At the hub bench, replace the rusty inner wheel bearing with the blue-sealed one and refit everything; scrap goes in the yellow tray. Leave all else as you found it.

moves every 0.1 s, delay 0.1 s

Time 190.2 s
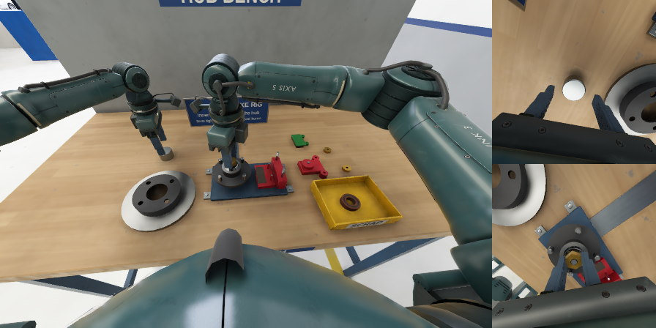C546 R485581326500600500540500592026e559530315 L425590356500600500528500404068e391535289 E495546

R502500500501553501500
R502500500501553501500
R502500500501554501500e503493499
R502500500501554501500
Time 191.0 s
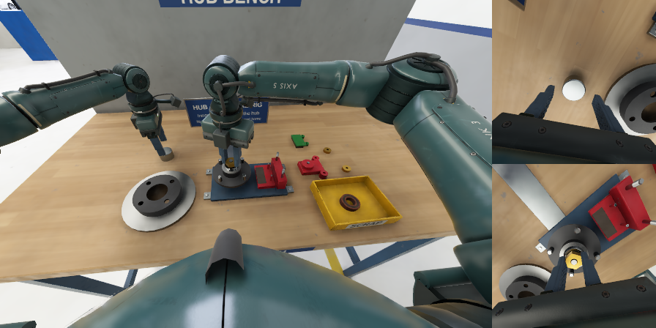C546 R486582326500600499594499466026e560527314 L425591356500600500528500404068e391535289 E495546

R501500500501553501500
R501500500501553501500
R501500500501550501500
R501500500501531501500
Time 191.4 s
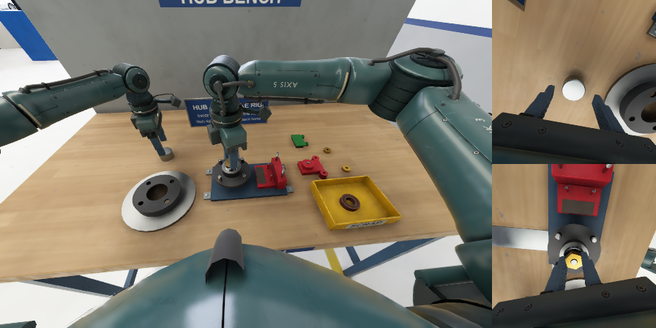C546 R486582326500600499532499405026e560526314 L425591356500600500528500404068e391535289 E495546

R501500500501511501500
hold
hold
R501500500501478500521 L500506500
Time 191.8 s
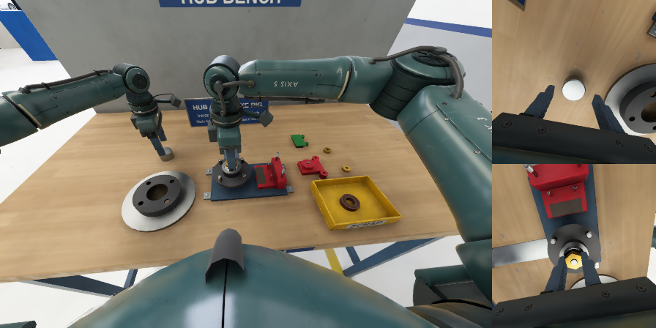C546 R486582326500600499514499401026e560525314 L425591356500600500528500404068e391535289 E495546

R501500500501455500500 L500513500500500500489
R500500500501447500500 L500517500
R500500500501447500500 L500518500
R500500500500447500500 L500516500
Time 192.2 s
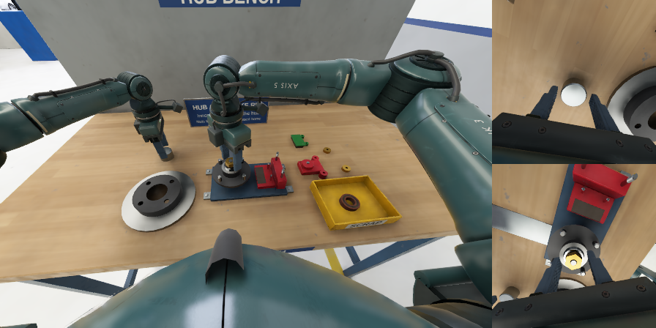C546 R486582326500600500570500428047e560527314 L424596356500600500528500404057e391537289 E495546

R500500500500447500500 L500513500500500500477
R500500500500447500500 L500507500
R500500500500447500500
R500500500501448499500 L500501500
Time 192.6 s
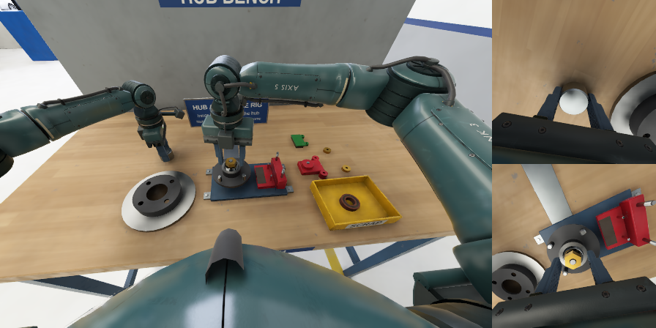C546 R486582326500600500600500501047e560529314 L424600356500600500528500404045e391540289 E495546

R500500500501448499500
R499500500500447500500
R500500501500447500500
R500500500500447499500
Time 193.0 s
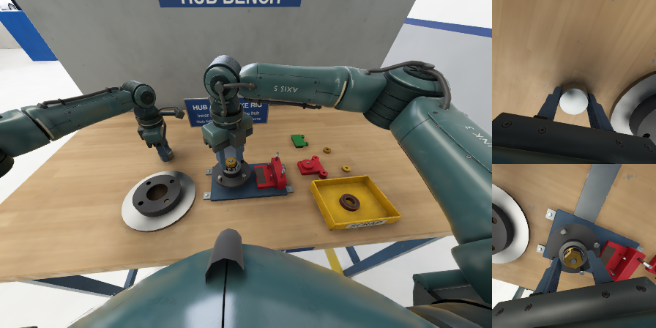C546 R486581326500600500569500572047e560530315 L424600356500600500528500404045e391540289 E495546

R500500500500447499500
R500500500500447500500
R500500500500447500500
R500500500500447500500
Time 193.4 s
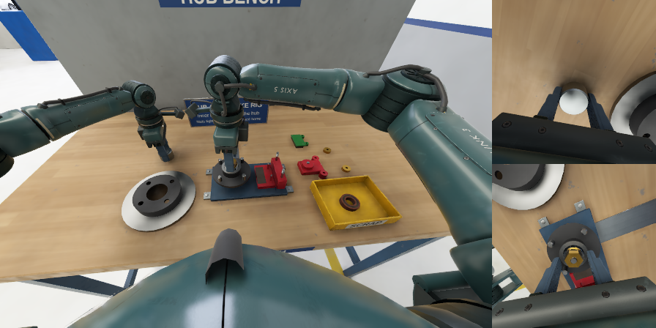C546 R486581326500600500495500600047e560532315 L424600356500600500528500404045e391540289 E495546

R500500500500447499500
R500501501500447499500
R499501500500447500500
R500500500500447500500
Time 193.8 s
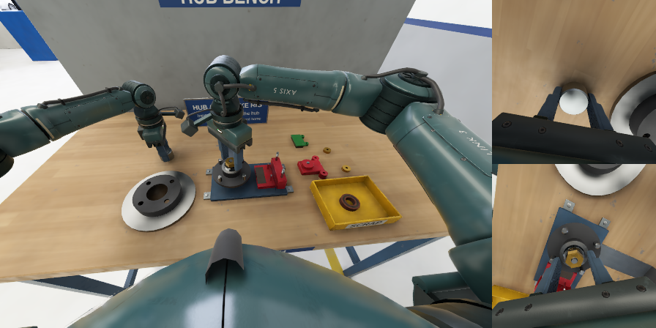C546 R486582326500600500432500573047e560533315 L424600356500600500528500404045e391540289 E495546

R500500500500447500500
R500500500500448500500
R500500500501448499500
R500500500501447499500
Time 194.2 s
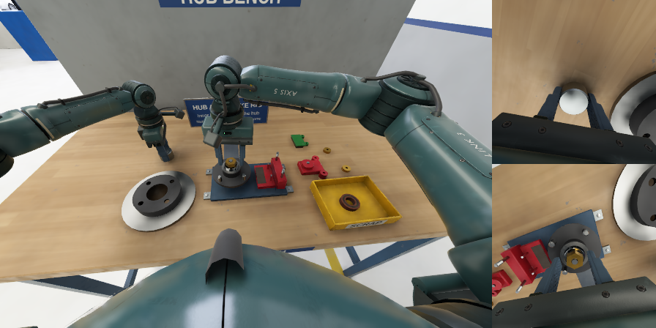C546 R486582326499600500400499492047e560534315 L424600356500600500528500404045e391540289 E495546

R500500500500450499468
R500500500500469500500
R500500500500493500500
R500500501500521500500
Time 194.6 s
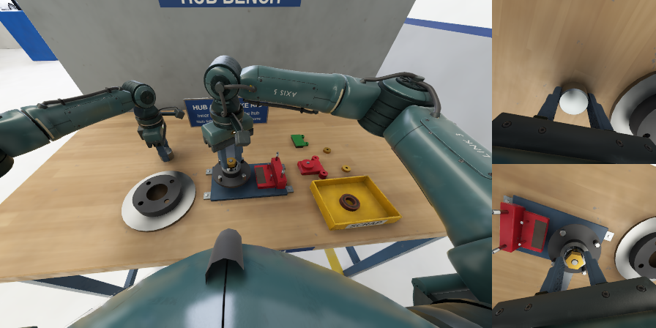C546 R486582326500600500421500439031e560535315 L424600356500600500528500404045e391540289 E495546

R501500501500543500500e499496500
R501500501500552500500
R501500501500554500500
R501500501500555501500
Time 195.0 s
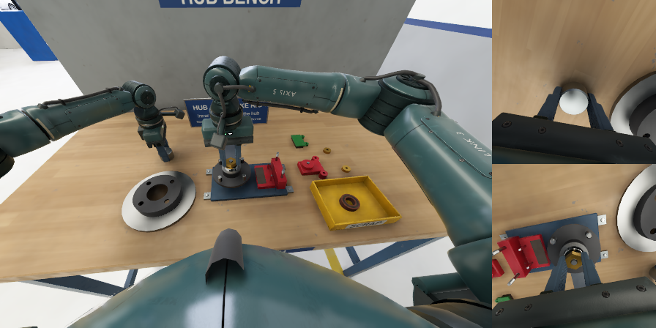C546 R485582326500600500400500496026e560534315 L425601356500600500528500404045e391540289 E495546

R501500501500555501500
R502500501500554501500
R502500501500554501500e504494499
R502500501500554501500
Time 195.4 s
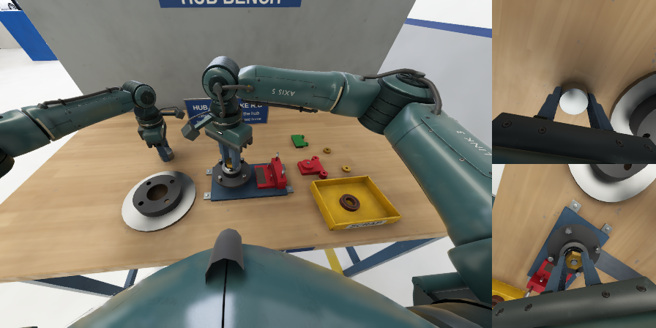C546 R485582326501600500428500569026e559533315 L425601356500600500528500404045e391540289 E495546

R502500501500555501500
R502500501500555502500
R502500501501554501500
R503500500501554501500
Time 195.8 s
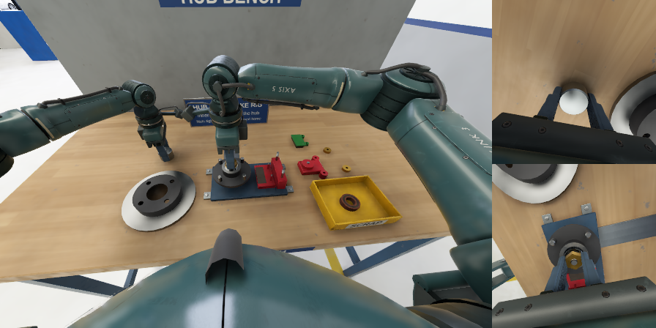C546 R485582326500600499500501600026e559531315 L425600356500600500528500404045e391540289 E495546

R503500500501554501500
R503500500501554500500
R502500500500554500500
R502500500500554500500
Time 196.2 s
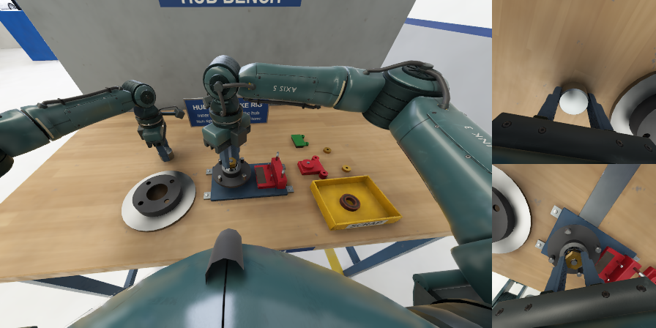C546 R485582326500600500572500569026e560530315 L425600356500600500528500404045e391540289 E495546

R502500499500554500500
R502500499500555500500
R502500499500554501500e502493499
R502500499500554501500
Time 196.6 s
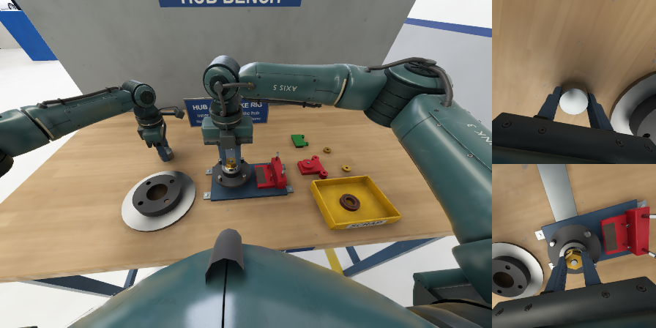C546 R485582326500600500600500496026e560529315 L425600356500600500528500404045e391540289 E495546

R501500499500554501500
R501500499500554501500
R501500499500554501500
R501500500500554501500
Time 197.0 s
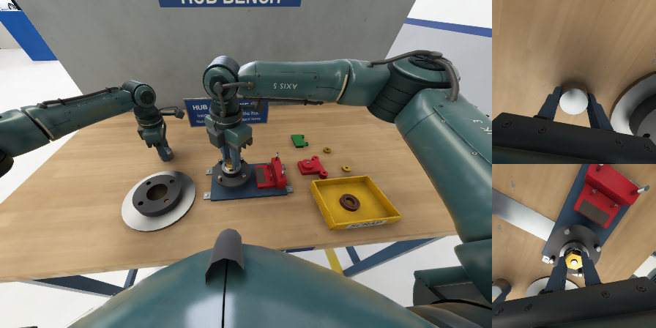C546 R486582326500600500566500425026e560527314 L425600356500600500528500404045e391540289 E495546

R501500500500551501500
R501500500500532501500
R500500500500499500500 L500500500
hold
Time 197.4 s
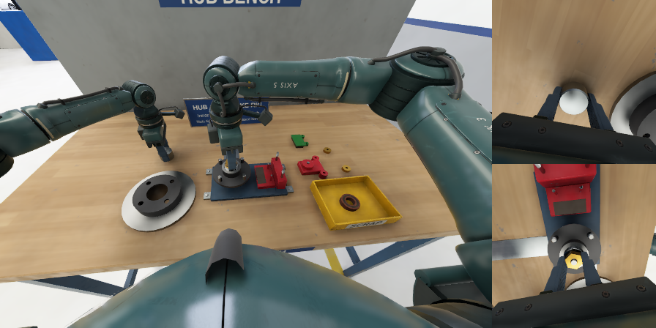C546 R485582326500600500522500403027e560525314 L425600356500600500528500404045e391540289 E495546

hold
hold
hold
R500500500500505500500
R500500500500509500500
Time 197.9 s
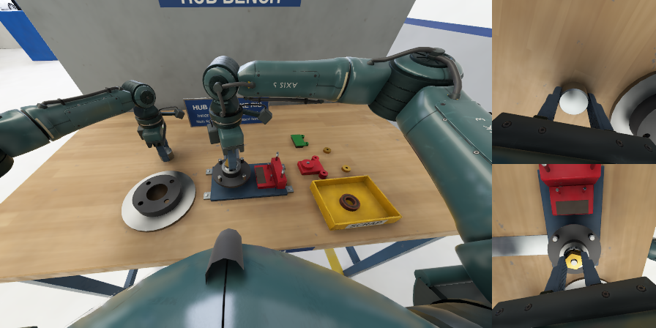C546 R485582326501600500528500404026e559526314 L424600356500600500528500404045e391540289 E495546

R500500500500509500500
hold
hold
R500500500500508500515 L504493498500499500500
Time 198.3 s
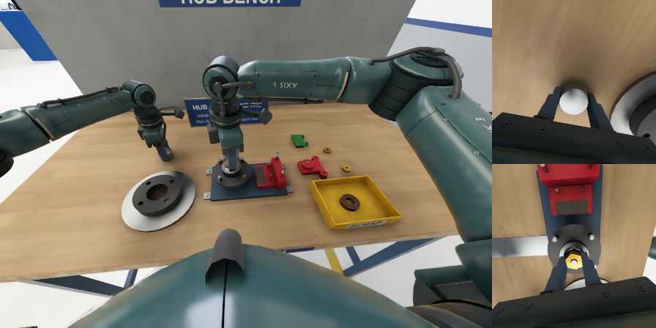C546 R485582326501600500526499403026e559526314 L424600356500600500528500404045e391540289 E495546

L510485495500498500500
L523480489500495500500
R500498500 L535479484500493500500
R501491500 L542479481500492500500
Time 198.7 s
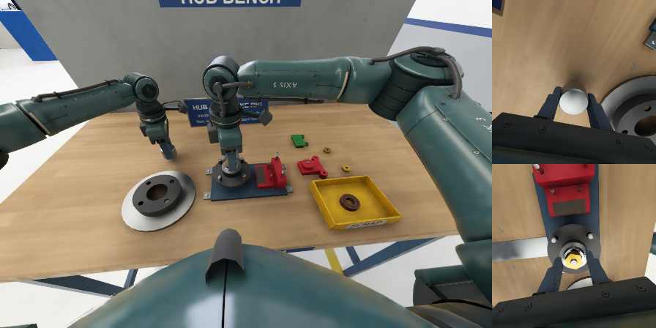C546 R486582326501600500521499402041e559525314 L430595353500600500532500405045e391538289 E495546

R504483500501501500500 L545478480500491500500e511487507
R515479501 L545478479500491500500
R528478500500499500500 L545478478499491500500
R540485500 L545478479499490499500
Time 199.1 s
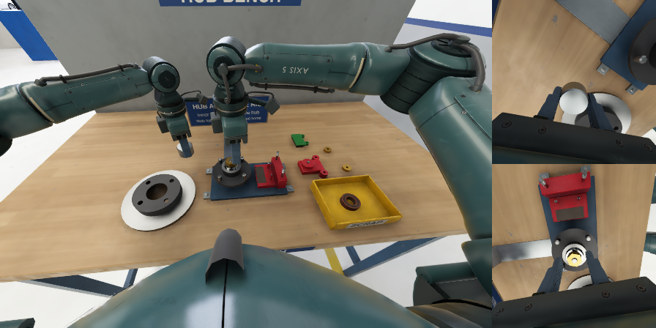C546 R490574326501600501519500402041e562522313 L451584343499600500545501411045e396532292 E495546

R547494500500499500500 L545478479500490499500
R550499500500498500500 L545478479500491500500e523484510
R550499500 L545479479500491500500
R550500500499498500500 L543482480500491500500
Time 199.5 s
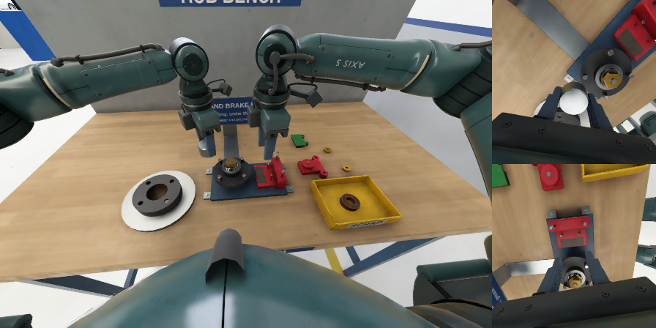C546 R508571326500600501522501402041e581522308 L469576335500600500556500417045e405527297 E495546

R550499501 L538488482500492500500
R550499501 L525500489500495499500
R549499500500499499500 L511510494499497499500
R546499500500498499500 L503510498
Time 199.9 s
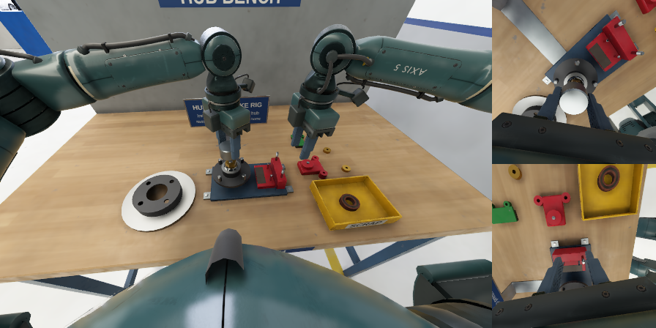C546 R530571327499600500523500403041e599525298 L484571328500600500565501424045e415524300 E495546

R542499501500498500500 L501504500500500500500
R532499501
R520499500
R509500500
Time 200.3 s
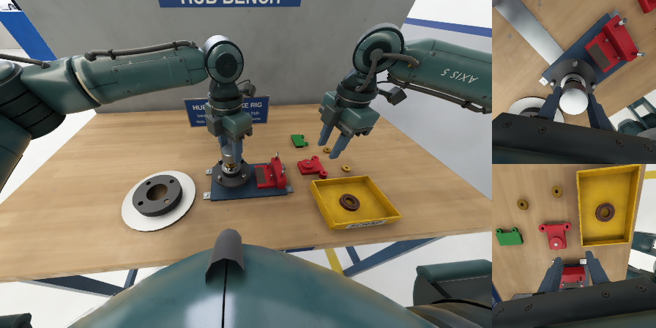C546 R548571327499600500526500403041e611528287 L485574327500600500566500425045e416525301 E495546

hold
R500500500
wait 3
R499500500 L499500500
hold
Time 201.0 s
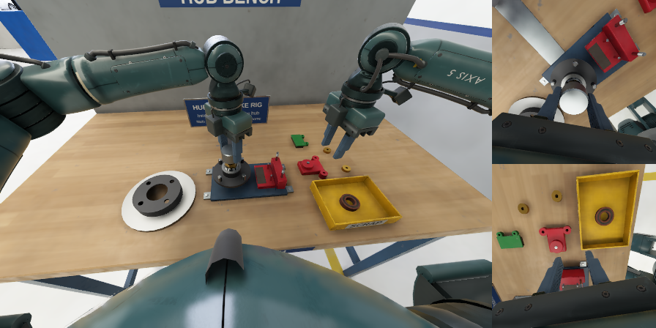C546 R550571327500600500526500403041e612528286 L485574327500600500566500425045e416525301 E495546

L499500500
hold
hold
L501505500
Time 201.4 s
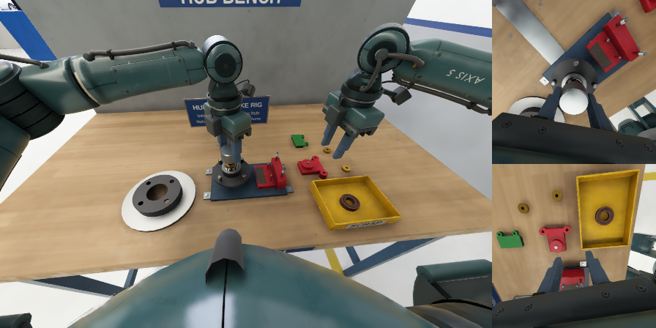C546 R550571327500600500526500403041e612528286 L485574327500600500566500425045e415525301 E495546

L502511500
L502515500500502500500
L501515500501505500500
L500512500501510500500
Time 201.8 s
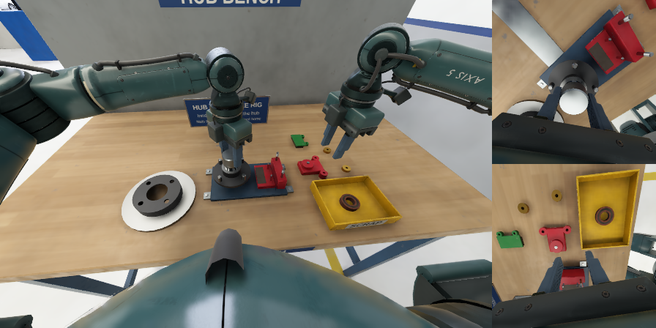C546 R550571327500600500526500403041e612528286 L486578327500600500565500424045e416528301 E495546

L499509500500513500500
L500509500500510500500e499503500
L500510500500504500500e499503500
L500514500e499504500
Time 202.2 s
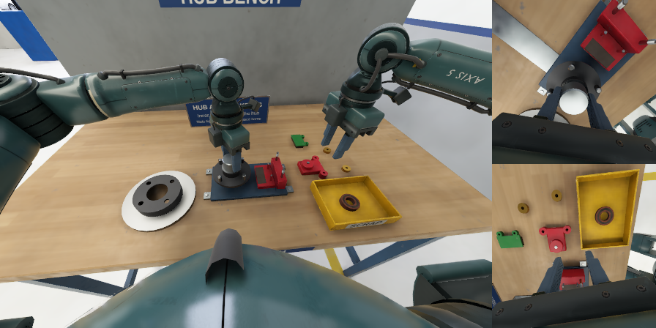C546 R550571327500600500526500403041e612528286 L486582328500600501552500415045e415530302 E495546

L500517500
L500518500
hold
hold
L500509500
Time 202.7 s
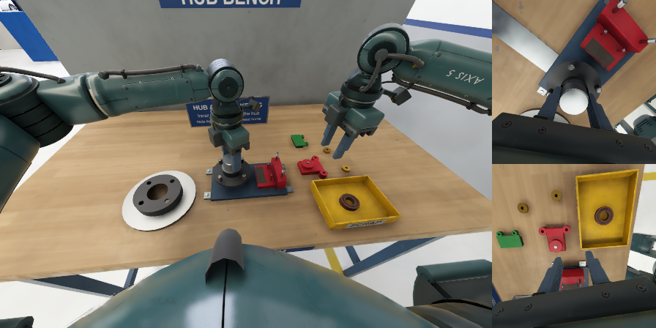C546 R550571327500600500526501403041e612528287 L486582328500600500552500415045e416529302 E495546

R499499502 L500503500500500500516
R495493501500499500500e497492502 L500501500
R489488499500498501540
R474492498499497502540 L500498500
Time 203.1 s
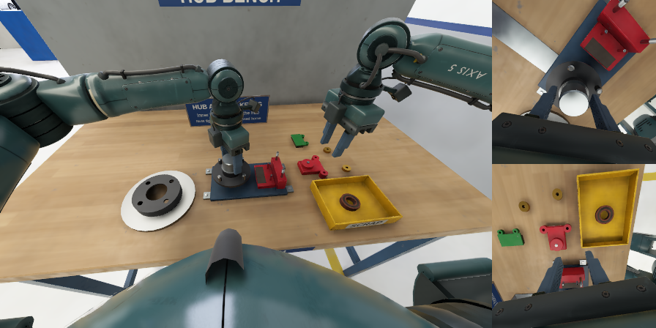C546 R548568327500600500527500404041e612527286 L485582327500600500552500415061e415529301 E495546

R460500498498495503540 L500497501
R452504498499494504540 L500491501
R449504497499494505540 L499483499
R448504496498494505540 L493474496501500499500
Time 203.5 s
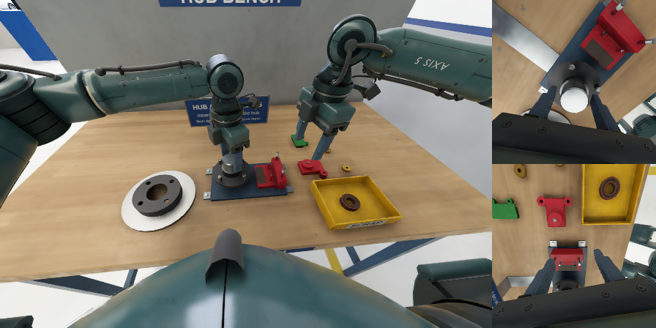C546 R531568326495600498534500406074e603524295 L485580327500600500552500415061e415529301 E495546

R448504497498494505532 L483471494502499498540
R447503497498493505500 L469483489502497496540
R448503497498493505500 L459499485503497494540
R448504497498494505500e462499517 L455507483504497494538e447508470
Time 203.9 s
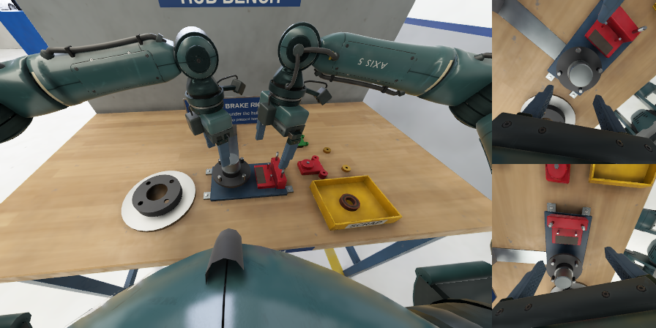C546 R511570324489599494542500409106e588525305 L478571325503600503554500416071e406525297 E495546

R448504497498494505500 L455509482504496494500e448508464
R449503497498494505500 L455510482504496494500
R449503497498494505500 L454510482503496494500
R448504497498493504500 L454509483504496494500
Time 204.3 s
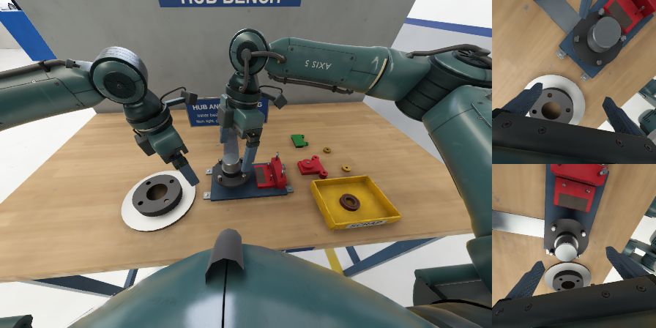C546 R485571323482598489551500414110e570525312 L455575316514598511559501419109e383529281 E495546

R449504497498493504500 L455509483504497494500
R449504497498494505500 L454509483504497495500
R449504497498494505500 L455510483504496495500
R450507497497494504500 L461516484504496495500
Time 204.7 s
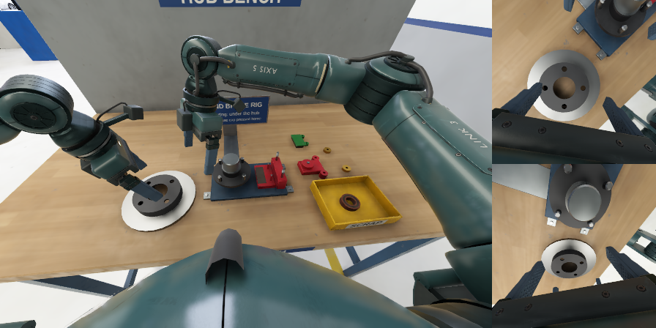C546 R462573321477596483560500420110e550528315 L435579308522596518563500422109e366536256 E495546

R453513497497494504500 L469520488503497496500
R468525499499496503500 L481520493
R484535500500498501500 L492517497
R495531501 L499510500500500500500
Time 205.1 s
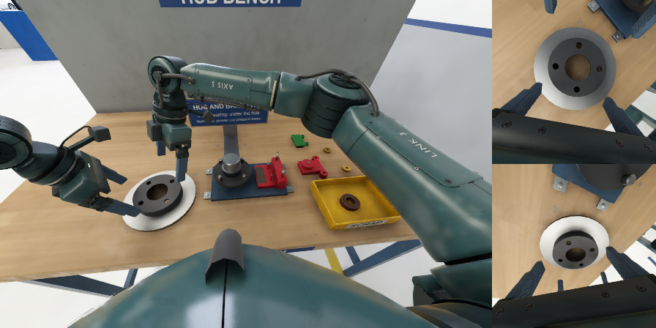C546 R445581320475594478566500425110e532533313 L424587304526594522566500425109e361539235 E495546

R499521500
R500511500
hold
hold
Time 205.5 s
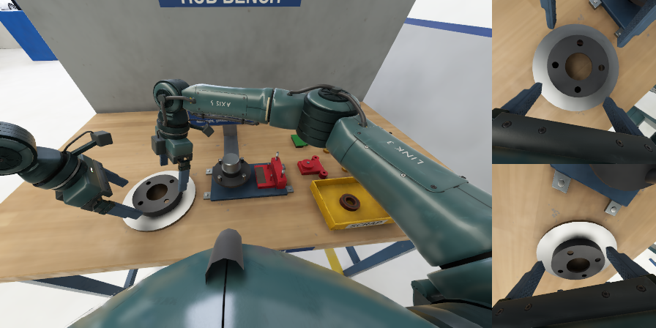C546 R444589320475594478566500425110e530538312 L424589304526594523566500425109e361539234 E495546

hold
R499507498 L503507502
R497514496 L505514504
R497519497 L504518503
R499519498 L502518501
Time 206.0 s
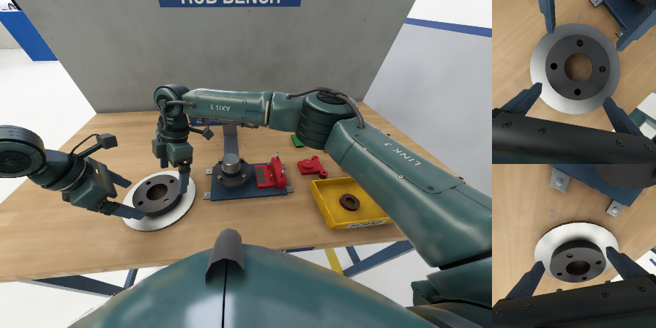C546 R443592319475594478566500425110e530540312 L425592305526594522566500425109e361540236 E495546

R498515498 L502515502
R496510497 L504511503
R495505496 L506505504
R494501494 L506501505
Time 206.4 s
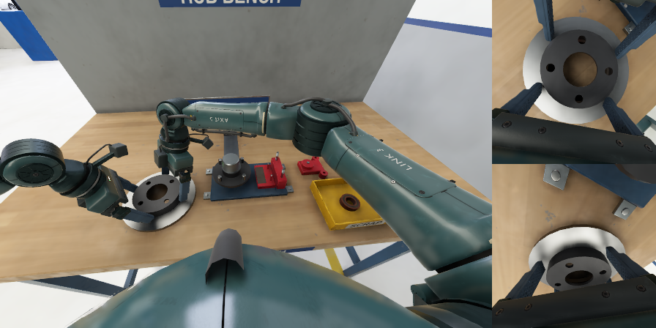C546 R442599318475594478566500425110e529543312 L426598306526594522566500425109e361541238 E495546

R493500494 L507500506
R492500493 L508500507e502498512
L508500507
R491500491
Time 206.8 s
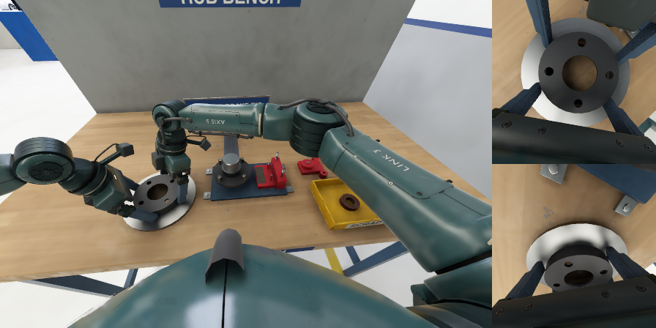C546 R441599318476595479566500425110e527543311 L427599307524595521566500425110e362541242 E495546

R491500491498500503500
hold
R491499491 L508499506
R491496491 L508495506
R491491491 L508491506
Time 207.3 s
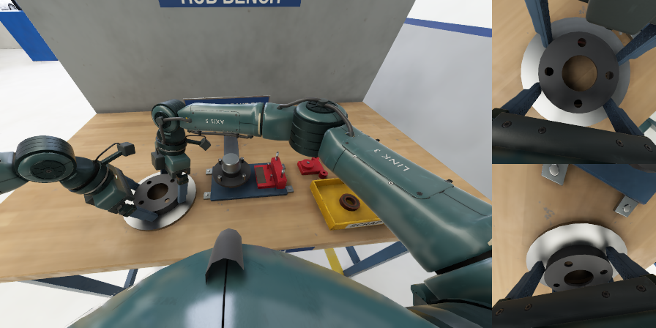C546 R441599318477595479566500425110e527542311 L427598307524595521566500425110e362541243 E495546

R491486491 L508486505
R491482490 L507482505
R491476490 L507476505
R491470491 L507470505
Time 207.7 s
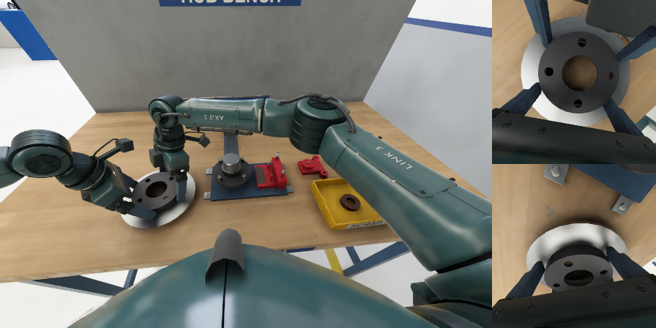C546 R442596318477595480566500424110e527540311 L428595307523595520566500425110e362540243 E495546

R491465491 L508465506
R492463490 L508463505
R494462491 L511462506
R500464493 L516463508
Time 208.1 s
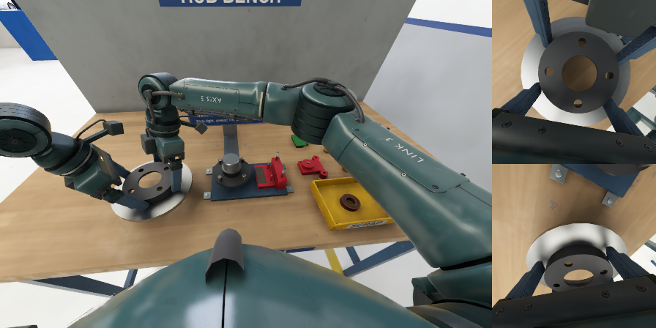C546 R442586318478595480565499424110e527534311 L428585307523595520566500425110e362538243 E495546

R512468497 L528468512
R524473500 L541473515e513486538
R534477502497500504500 L551477518
R539480503 L556480519
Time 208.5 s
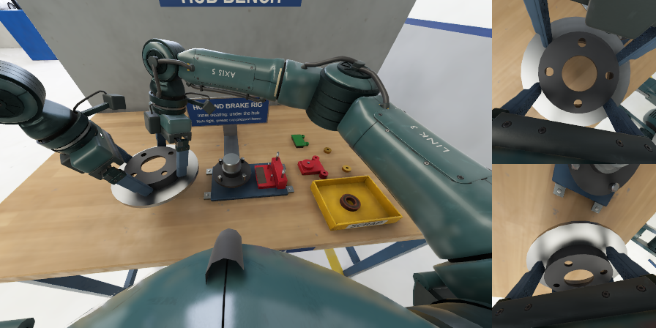C546 R451573320478595480565500424110e536528313 L436572309523595519566500425110e366534254 E495546

R541482504497500504500 L558481520504501496500
R541482504 L558481520
R541482504497500504500 L558481520
R540483503 L557482519e539485538
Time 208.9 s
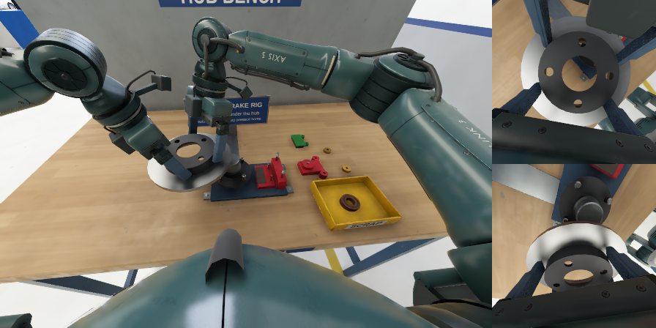C546 R472567326477595480565500424110e555527314 L457566315523595519565499424110e378529275 E495546

R534490502 L550490518e536488530
R524500500 L541499515
R511511496 L528509512504500496500
R500518493 L517516509
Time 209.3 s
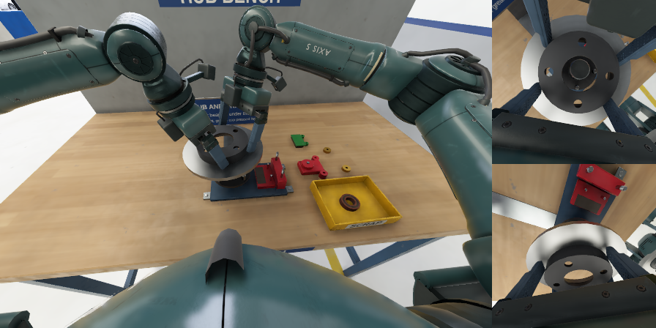C546 R489564331477595480564500423110e570527312 L474564320523596519565499424110e392524288 E495546

R494518492 L510517507
R491514491 L508512506
R491506490 L507504506
hold
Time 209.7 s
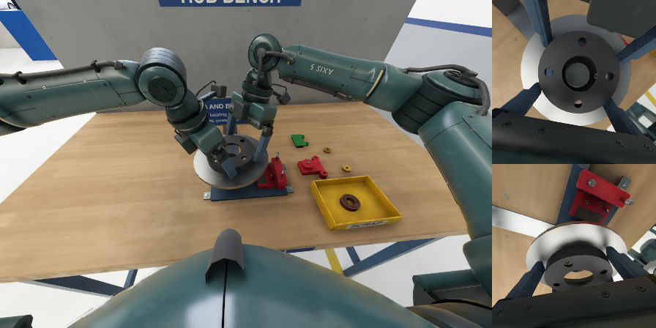C546 R493573332477595480564500423110e574532312 L478573321523596518564499423110e394529290 E495546

L507493506
R490495491
R490496491 L507494506
R490501491 L507498506
R489507491 L506502505504499496500
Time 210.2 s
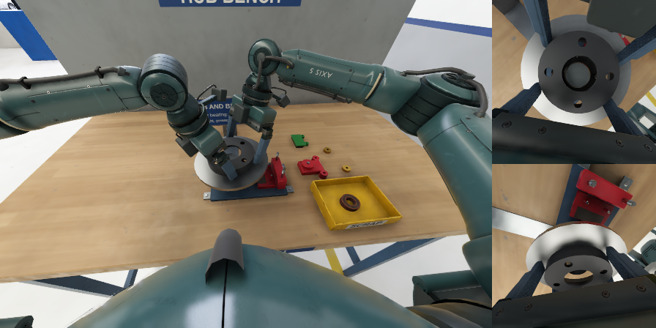C546 R493575332477595480564500423110e574533312 L478575321523596518564499423110e394529290 E495546

R489510491 L506506505
R490512491498498503500 L507507505505499496500
R491513491 L507509506
R491514491 L507510506
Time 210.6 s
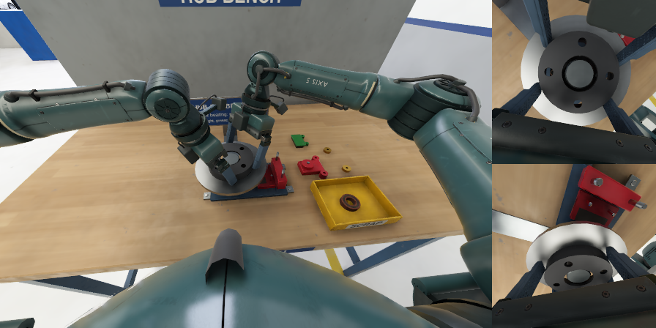C546 R492581332477595480565500424110e573535312 L478581321523595519565499424110e393532290 E495546

R491511491 L507507506
R491506491 L507502506
R491504491 L507500506e500499500
R491505491 L507501506
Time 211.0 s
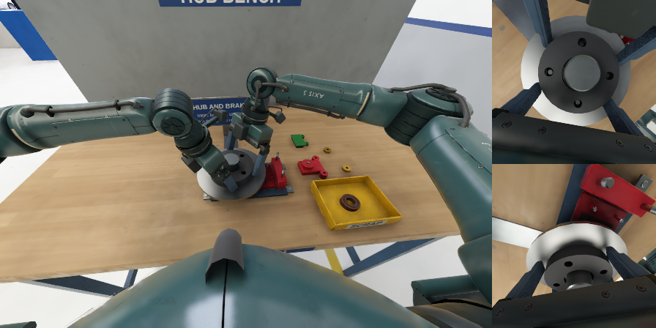C546 R492587332477595480565500424110e574538312 L478587321523595519565500424110e393536290 E495546

R491506492 L507502506
R491507491 L507503506
R491507492 L507502506504500497500
R491505492 L507501506
